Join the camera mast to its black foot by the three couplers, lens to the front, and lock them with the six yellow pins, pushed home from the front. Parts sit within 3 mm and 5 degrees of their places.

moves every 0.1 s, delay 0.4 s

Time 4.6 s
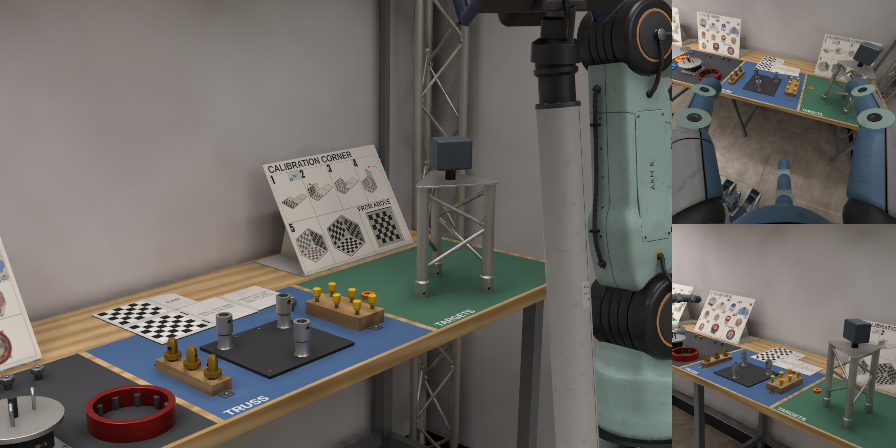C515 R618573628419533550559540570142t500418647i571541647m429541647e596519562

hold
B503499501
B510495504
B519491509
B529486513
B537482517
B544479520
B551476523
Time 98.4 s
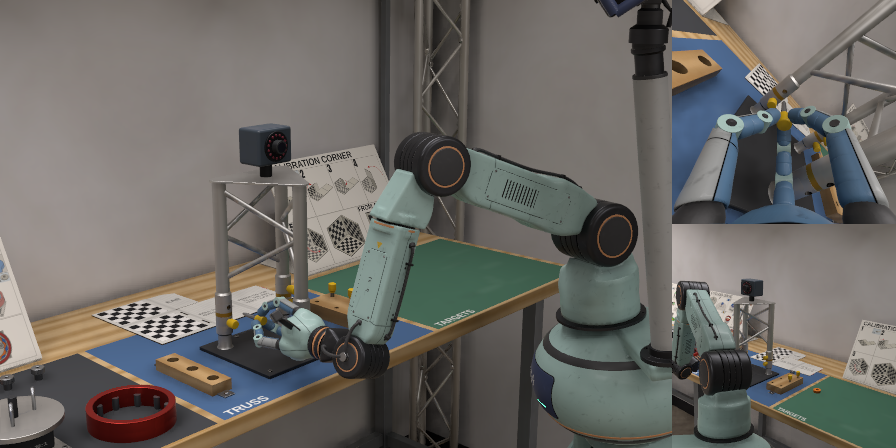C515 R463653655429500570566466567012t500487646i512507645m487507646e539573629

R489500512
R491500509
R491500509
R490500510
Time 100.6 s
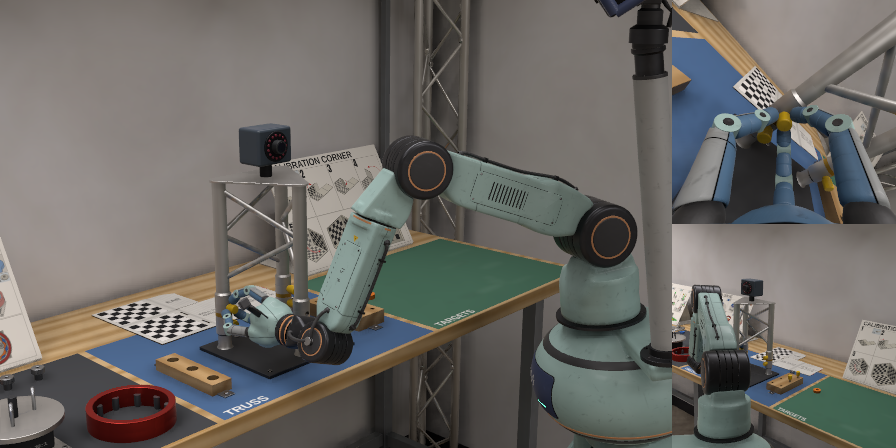C515 R448653670429500570566466567017t500484646i514508646m485508646e533577640

R511500489
R520499480
R528499473
R532498466500500500500
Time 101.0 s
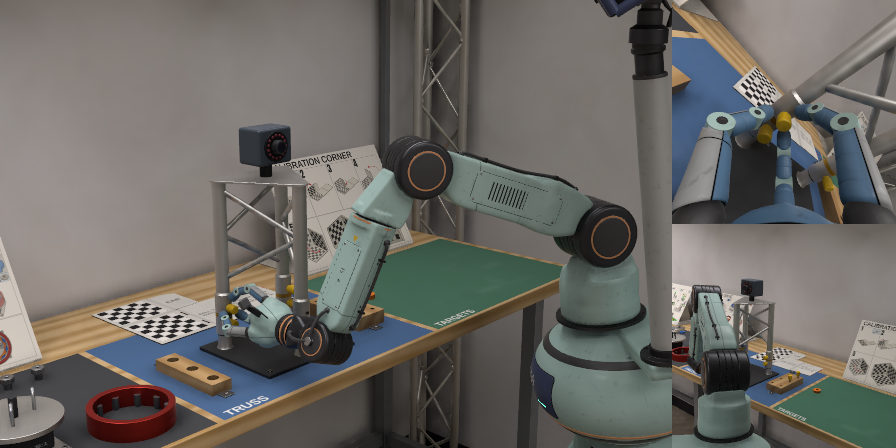C515 R448653670429500570566466567029t500478647i519511646m481511646e533577640

R534497463
R535496462
R535495464498501501500
R534495472494502502500
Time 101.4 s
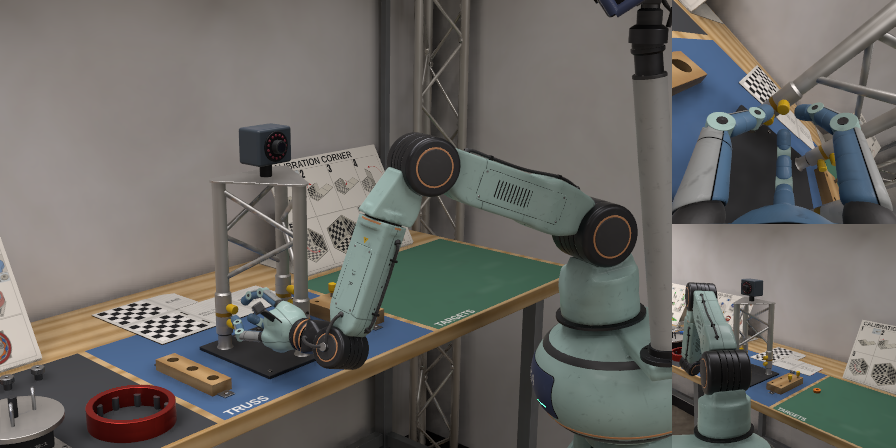C515 R456652662428500570566466567029t500478647i519511647m481511646e536574635

R531495482489504503500
R528495494483506505500
R525495505478508507500
R522495516474511509500
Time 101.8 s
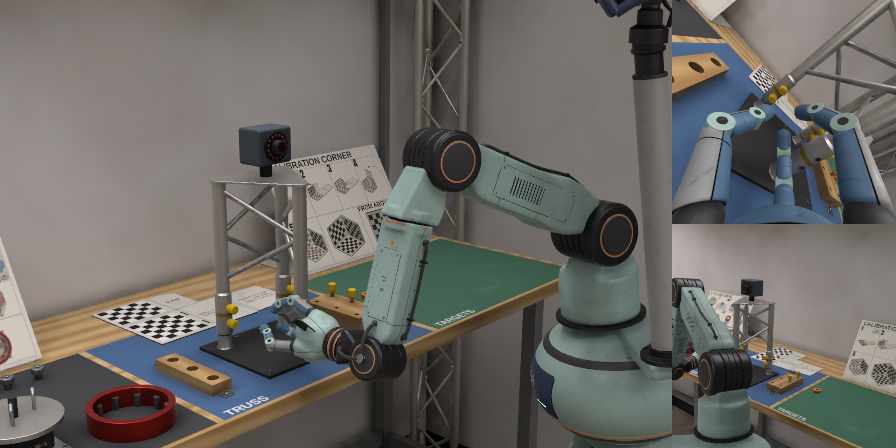C515 R472651646428501569565467568029t500478647i519511647m481511646e543570623

R520495524471514511500
R519495527470517512500
R519495527470518512500
R520495528471520512500
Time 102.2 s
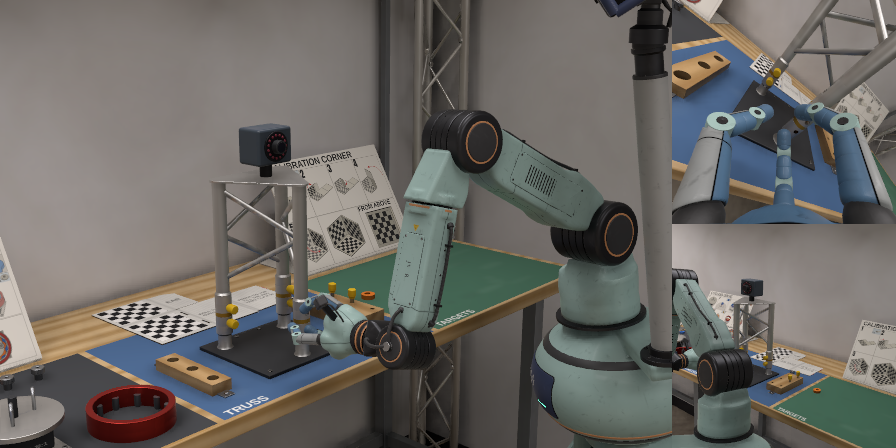C515 R484649643433513573572488568029t500478647i519511647m481511646e551561621

R520495528473522511500
R518495529475523511500
R517495530476524511500
R515497532476524511500
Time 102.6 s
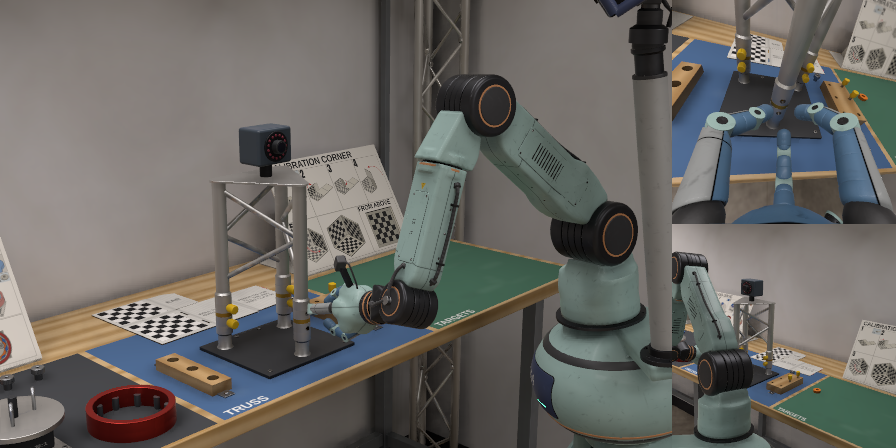C515 R492648652444533576583524550029t500478647i519511647m481511646e557547631

R512499534476524510500
R508500537477524509500
R505502540477524509500
R503504542476523507500
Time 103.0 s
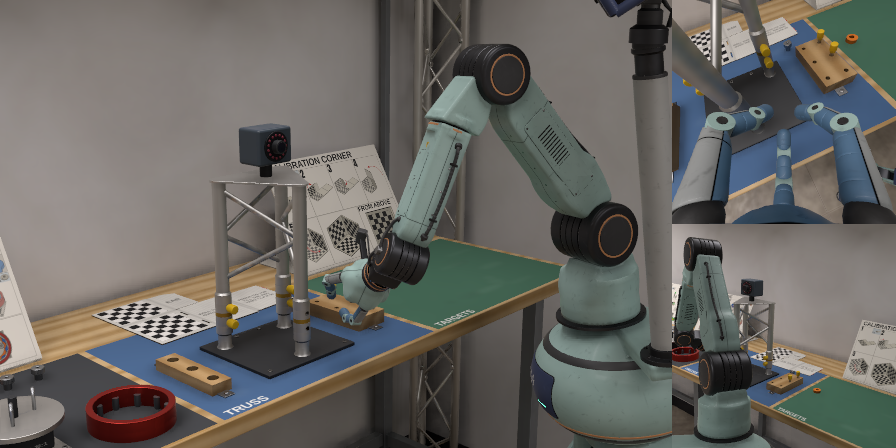C515 R502646667464558573584554499029t500478647i519511647m481511646e565536643

R501505544476523506500
R499505546477523505500
R498505546478523504500
R498506545478525502500
